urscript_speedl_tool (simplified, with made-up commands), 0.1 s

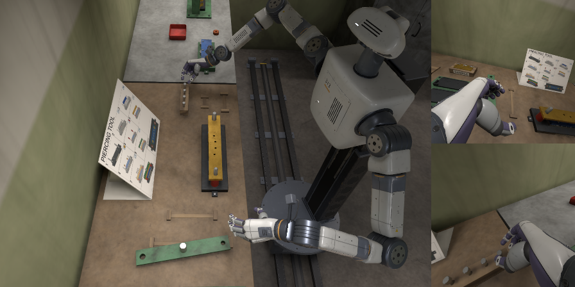R -96 1134 1279, -45 69 -57, -78 0 63, 14, tips 14 26 125, 15 67 125, 6 43 74, -10 40 66, -22 39 59. L 136 991 486, -28 65 71, 93 0 36, 70, tips 15 -4 124, 21 -90 125, 4 -90 126, -13 -89 122, -28 -92 108. Base. Camera 1219, 3 79 61, 100 -4 0

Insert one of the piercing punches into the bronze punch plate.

right: speedl(in_tool([-0.040, -0.002, 0.067, 0.00, 0.00, 0.00]), a=5)
right: rq_move(218)
right: set_thumb([0.000, 0.000, 0.000])
right: set_index([0.000, 0.000, 0.000])
right: set_middle([0.000, 0.000, 0.000])
right: set_ring([0.000, 0.000, 0.000])
right: set_little([0.000, 0.000, 0.000])
left: speedl(in_tool([0.000, 0.000, 0.000, 0.00, 0.00, 0.00]), a=5)
left: rq_move(69)
left: set_thumb([0.000, 0.000, 0.000])
left: set_index([0.000, 0.000, 0.000])
left: set_middle([0.000, 0.000, 0.000])
left: set_ring([0.000, 0.000, 0.000])
left: set_little([0.000, 0.000, 0.000])
set_base([0.000, 0.000, 0.00])
